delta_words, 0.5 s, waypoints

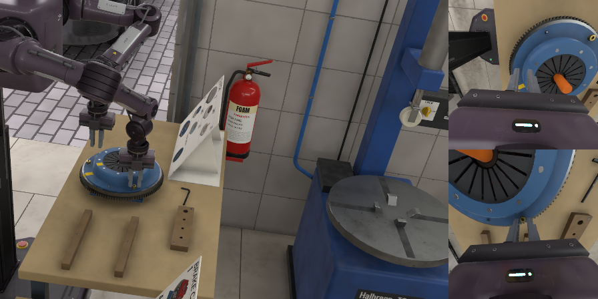R -141 1028 1442, 0 100 0, 99 0 13, 17. L -296 984 1584, 0 100 0, 100 0 -7, 16. Base. Camera 1119, 8 51 86, 99 -15 0

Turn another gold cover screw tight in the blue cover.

R left 3 down 1 away 4 ccw 24 L left 21 down 29 near 23 ccw 52 B500500500
